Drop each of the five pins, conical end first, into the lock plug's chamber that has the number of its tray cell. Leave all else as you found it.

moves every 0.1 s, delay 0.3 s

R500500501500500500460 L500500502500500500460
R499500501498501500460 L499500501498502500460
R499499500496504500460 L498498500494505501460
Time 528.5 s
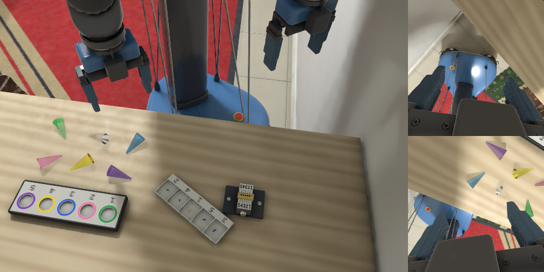C555 R458625364500600500411500455094e454586446 L541614380500600500411500455094e547580460

R500497498496506500500 L497496498491509501460
R503495495497508499460 L497494495490512501460
R506492489496510499460 L495491489492515502460
R509490482496512500460 L493488483494517502460
R512488477496512499462 L492486477494517501467
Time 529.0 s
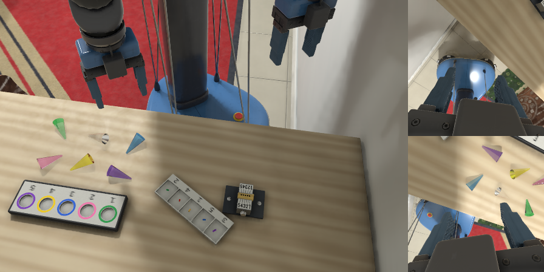C555 R459623363500600495407498463060e454586446 L540612379498599489406494467054e547582464

R513487474495511499500 L491485475493516501500
R514486473495511499500 L491483474491516502500
R516485471495511499500 L491481473490516502500
R518484470495511499500 L491481472491516502500
R518484469495511499500 L490481470491516502500
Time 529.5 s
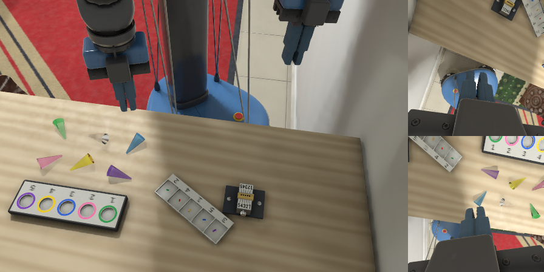C555 R466616350499599487401497485005e455586436 L536604366489597477401489500007e547579456

R518484467496511499500 L490481469491516502500
R518484467497511499500 L490481469491516502500
R518485468497511499500 L490481470490516502500
R517486470497511499500 L491482472490515502500
R516486473498511500500 L491483475491515502500
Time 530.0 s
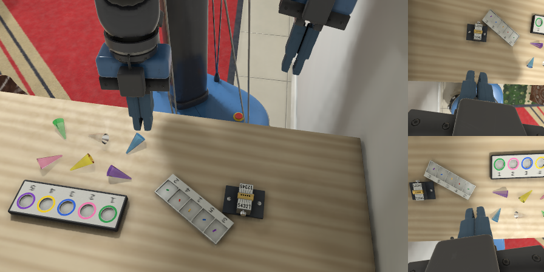C555 R476607332496598480400498506005e460582418 L531593349477592467406488532007e547573445

R514487476498511500500 L492485478491516503500
R512489479498511500500 L493487481490516503500
R510491482498511500500 L494489484490516502500
R507493486498511500500 L495491489491515502500
R504495492498510500500 L496493494492513502500
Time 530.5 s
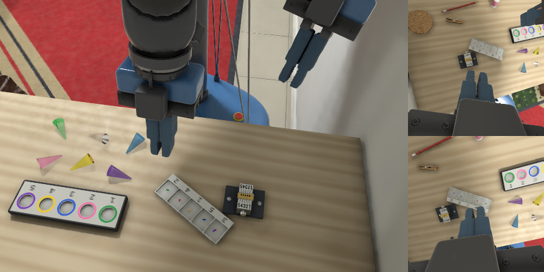C555 R485600317492597477404498528005e466576403 L527585334462584460421492560007e549566435

R502496496497507500500 L497496498493511501500
R500498500498505500500 L498498501495508501500
R499500502499503500500 L499500502498504501500
L499500502499502500500
hold
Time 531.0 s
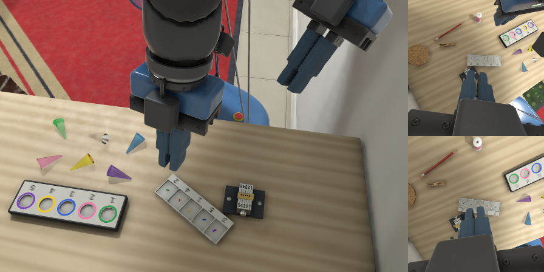C555 R487597311488596476410500543005e469573399 L526581330450577460437500577007e551564433

hold
hold
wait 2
R499500503 L498501503
hold
L499500503
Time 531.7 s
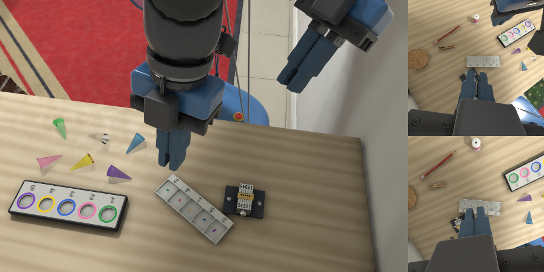C555 R487598312488596475410500544005e469573399 L526581330450577460438500579007e551564432

hold
hold
L499501502
R499503502 L499503502
R499508502e504501490 L499508502e504498490
R499513501e504508489 L499513501e504505489
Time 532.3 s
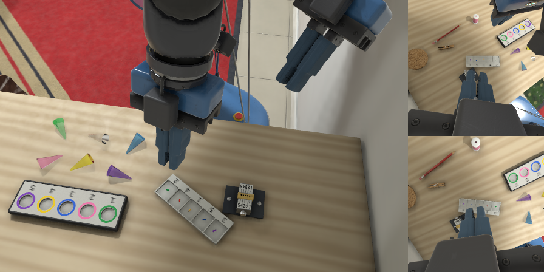C555 R487598312488596475410500544005e469573399 L525581331450577460438500579007e551565433

R499517501e504512489 L500518501e504510489
R499521501e504513490 L500521501e504511490
R500526501e504515492 L499526502e503513492
R500525501e504515492 L499525502e503513491
R499521502e504514491 L499521502e503512490
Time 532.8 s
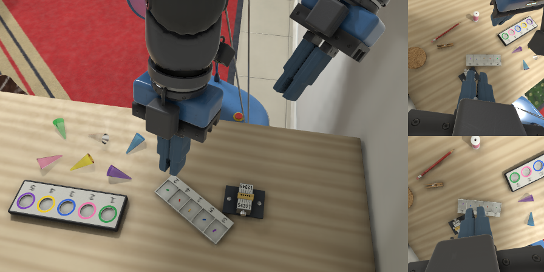C555 R487604312488596475410500544005e469581399 L525588331450577460438500579007e551572433

R499520502e504514490 L499519502e503511490
R499520501e504514490 L499520502e503512490
R500521501e504514490 L500521501e503512490
R500520501e504514490 L500520501e503512490
R500520501e504514491 L499520502e503512490
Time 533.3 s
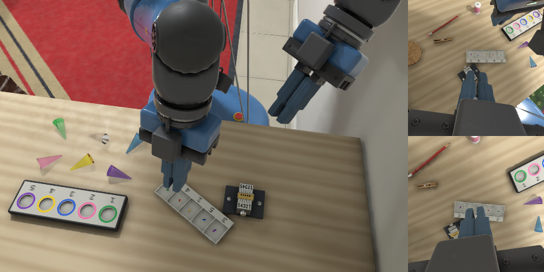C555 R487617312488596475410500544005e469592400 L525601331450577460438500579007e551584433

R499521501e504514491 L499521502e503512491
R499520502e504514491 L499520502e503512491
R499520502e504514491 L499519502e503512491
R499520501e504514491 L499520502e503512491
R499520501e504514491 L500520501e503512491
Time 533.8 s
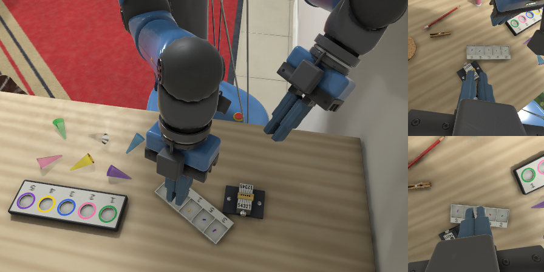C555 R487629312488596475410500544005e469603400 L525612331450577460438500579007e551595433

R500519501e504514491 L500520501e503512491
R500520502e504514491 L499520502e503512491
R499519502e504514491 L499519502e503512491
R499519501e504514491 L499519502e503512491
R499519501e504514491 L500519501e503512491
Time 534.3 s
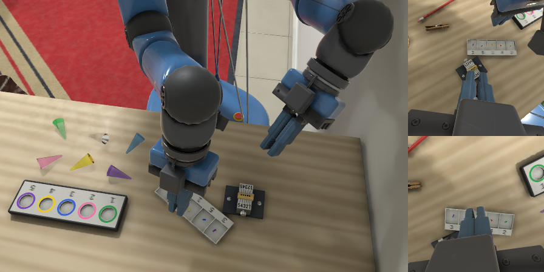C555 R487639312488596475410500544005e469614399 L525623331450577460438500579007e551606433

R500518501e504514491 L500518501e503512491
R500514501e504514490 L499514502e503511490
R500508501e504507491 L499508502e503505491
R499503502
R499501502
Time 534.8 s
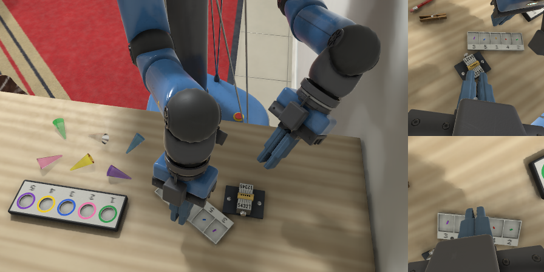C555 R487650312488596475410500544005e469625399 L525634331450577460438500579007e551616432

hold
hold
hold
R500497502496501501500 L500501502
R500494503492502504500 L502501503
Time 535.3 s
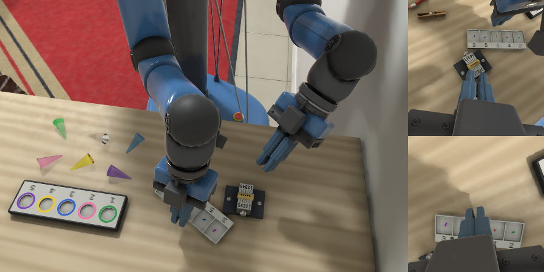C555 R487651312488596475410500544005e469626399 L525635331450577460438500579007e551617432

R502493505490503506500 L505501505
R503493507488503507500 L508500506
R503496508487503507500 L510500507
R504499509487504507500 L510501507
R503502508487503507500 L509501506
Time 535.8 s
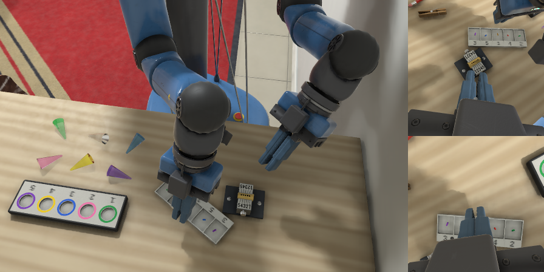C555 R488648314479590462412499547005e470629405 L528635332450577460438500578007e552618433

R502505506489502506500 L506500504
R501507504492502504500 L503500503
R500506502494502503500
hold
R499502502
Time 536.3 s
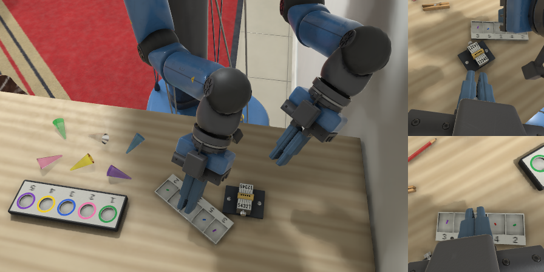C555 R490649317467577446414500552005e470633415 L532635334450576460438500579007e554619435

R499501502
hold
hold
hold
R499505501
R499509501500499500500
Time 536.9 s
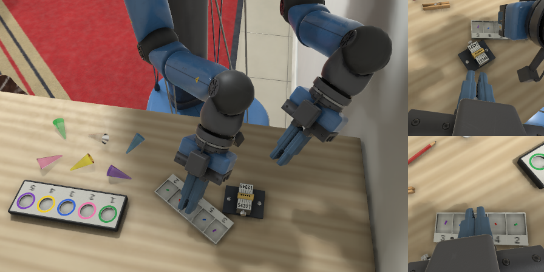C555 R490650317466576444415500553005e470634417 L532635334450577460438500579007e554619435

R499510501
R500508501
R500506501
R500504501
R499503501
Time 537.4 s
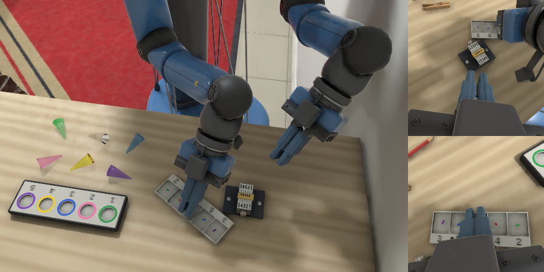C555 R490653317466576444414500552005e469634418 L532635334450577460438500579007e554619435

R499503501
hold
hold
R499502501500500500497
hold
hold
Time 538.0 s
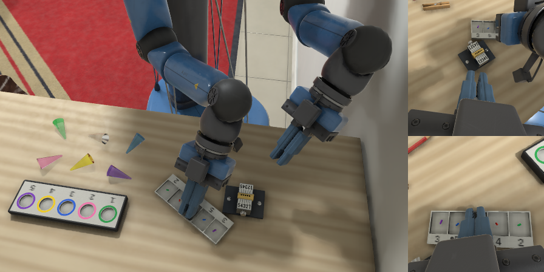C555 R490655317466575444414501552005e469634418 L532635334450577460438500579007e554619435

hold
hold
hold
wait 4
R499502501500500500506
hold
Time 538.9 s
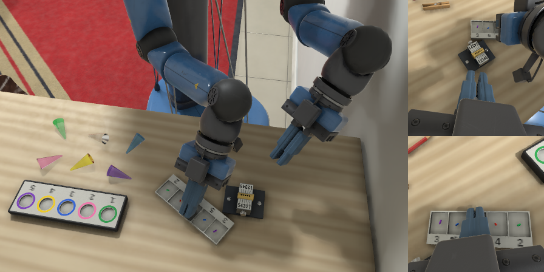C555 R490655317466575444414501552002e469634418 L532635334450577460438500579007e554619435

R499500501
R499497501
R500494501499498500500
R500493502497494498500 L499500502500500501500
R500493503496490496500 L499499503500501502500
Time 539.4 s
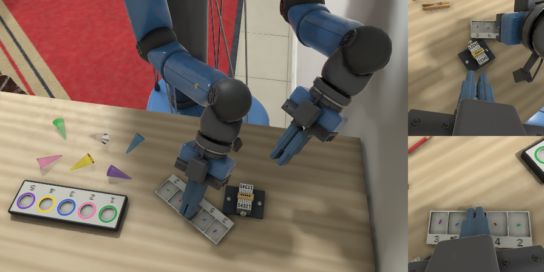C555 R489654317466575444414501552002e469634418 L532635334450577460438500579007e554619435

R500492504494486495500 L498498504500502502500
R501491506493484494500 L496497504500502503500
R502490508493484494500 L494497504499502504500
R502488509493484494500 L493496505499503505500
R502488510493484494500 L493495507499503506500
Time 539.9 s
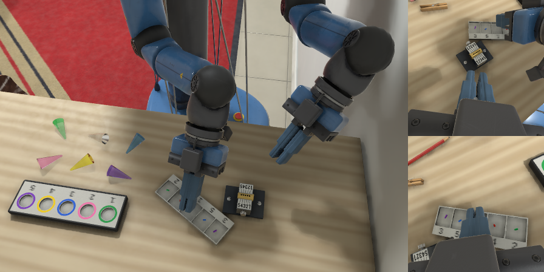C555 R490650318485572432406511533002e463637426 L531634335446575461440498580007e555619435

R502488512493484494500 L492494507500503506500
R502487513492483494500 L491494507500504506500
R502486514492483494500 L490493508499505507500
R503486514493484494500 L489493509499505507500
R503486515493484494500 L489493508499504507500
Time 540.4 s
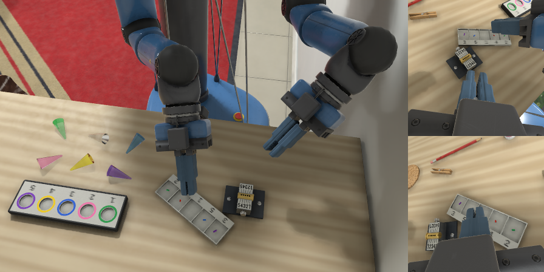C555 R492643324515562423403524500002e455639439 L527631337436568464445493583007e556620436

R503486516493484494500 L489493508499504508500
R503486516493484494500 L488492509499505509500
R503486517493484494500 L488492509499505509500
R504485517493484494500 L488493509499505509500
R504486517493483494500 L487492510499506509500
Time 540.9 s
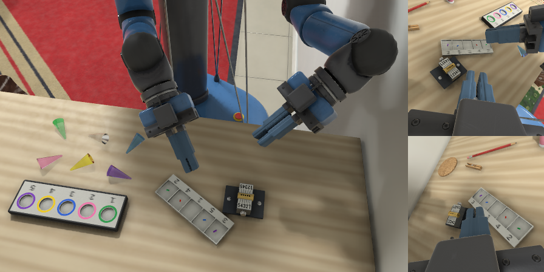C555 R493634331545549425411532468002e453639450 L521627341424557469454487588007e556621437

R504487516493483494500 L487492510499506509500
R504487516493483494500 L487493509499506509500
R504488516493483494500 L488493508499506510500
R504488515493484494500 L488493508499506511500
R504489514493484494500 L488493508499506510500
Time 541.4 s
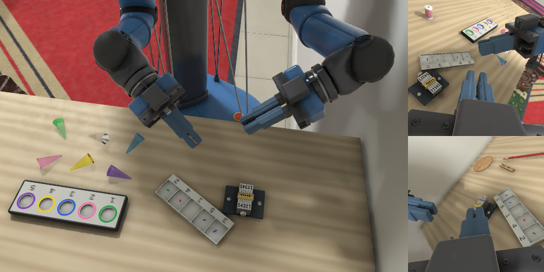C555 R496626340571533438430535438002e454639453 L515623346413543477466482592007e556622438

R504490514494483494500 L489494508499507510500
R504491513494483494500 L489494508499507511500
R503492512493484494500 L490495507499506511500
R504494511493484494500 L490496506499507512500
R504494509493484495500 L491496506499507512500
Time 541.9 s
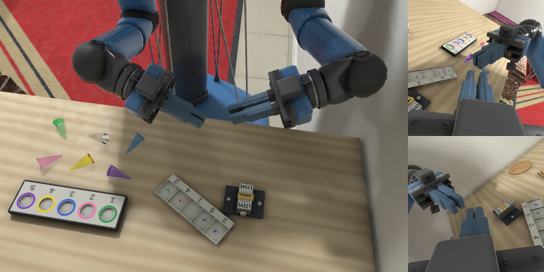C555 R498620347590517460457532416002e454639447 L509619349404524487482478596007e556621438

R503496507494484495500 L492497505499507511500
R503498505494485495500 L493498504499506510500
R502499503495488495500 L495499503499505509500
R502499502497492497500 L497500503499504506500
R501499502498496499500 L498499503499502503500
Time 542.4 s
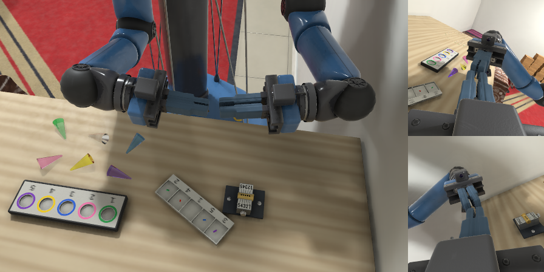C555 R501617351599504487487523404002e453639437 L504617351400502499499478598007e555619434

hold
L499500503500500500500
R499501501
hold
hold
